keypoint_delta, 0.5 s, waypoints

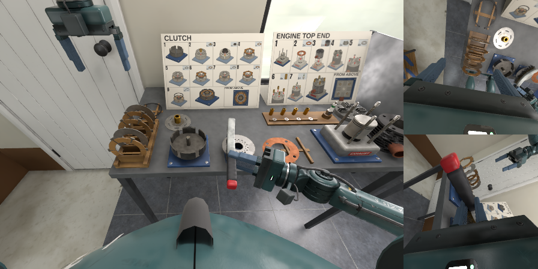R 85 359 258, -91 4 41, 3 -99 17, 17. L -258 168 417, 0 100 0, 100 0 3, 110. Base. Camera 434, 0 72 70, 100 0 0

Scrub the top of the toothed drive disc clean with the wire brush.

R569503502499482501499516497 L500500500 B500500500
